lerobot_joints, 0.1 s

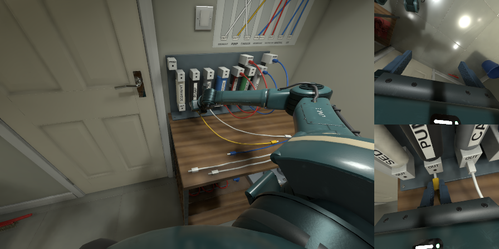R joints 91 69 -104 96 -134 51 67, 589 -445 83, 68 -24 -69, -34 -94 -1, 14. L joints 149 89 -124 125 -74 110 -142, 301 378 210, 0 0 -100, 1 100 0, 110. Torso joints 320. Base. Head -34 38. Camera 101 -48 460, 65 -44 -61, -56 -83 0
{"right_j1.pos": 91.2, "right_j2.pos": 69.2, "right_j3.pos": -103.7, "right_j4.pos": 96.3, "right_j5.pos": -133.6, "right_j6.pos": 50.6, "right_j7.pos": 67.5, "right_grip.pos": 12, "left_j1.pos": 149.4, "left_j2.pos": 89.1, "left_j3.pos": -123.6, "left_j4.pos": 125.0, "left_j5.pos": -73.6, "left_j6.pos": 110.2, "left_j7.pos": -141.7, "left_grip.pos": 100, "t1.pos": 319.7, "forward.pos": 0.0, "left.pos": 0.0, "turn_left.pos": 0.0, "pan.pos": -33.9, "tilt.pos": 37.9}

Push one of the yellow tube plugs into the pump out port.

{"right_j1.pos": 91.1, "right_j2.pos": 68.9, "right_j3.pos": -103.6, "right_j4.pos": 95.5, "right_j5.pos": -133.3, "right_j6.pos": 50.4, "right_j7.pos": 67.1, "right_grip.pos": 0, "left_j1.pos": 149.4, "left_j2.pos": 89.1, "left_j3.pos": -123.5, "left_j4.pos": 125.0, "left_j5.pos": -73.6, "left_j6.pos": 110.2, "left_j7.pos": -141.7, "left_grip.pos": 100, "t1.pos": 319.7, "forward.pos": 0.2, "left.pos": -0.1, "turn_left.pos": 0.0, "pan.pos": -33.9, "tilt.pos": 37.9}
